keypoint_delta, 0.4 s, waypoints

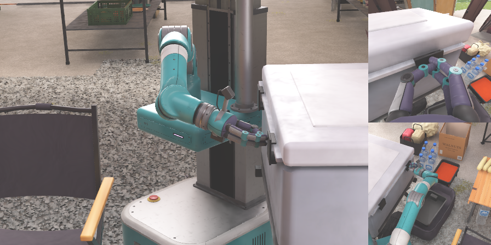R 155 501 1242, 86 25 -44, -46 1 -89, 0, tips 0 5 116, 10 6 122, -10 -4 121. Camera 1262, -1 34 94, 100 3 0

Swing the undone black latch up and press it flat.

R445491502507502516493502489t500471509i500519506m500526509
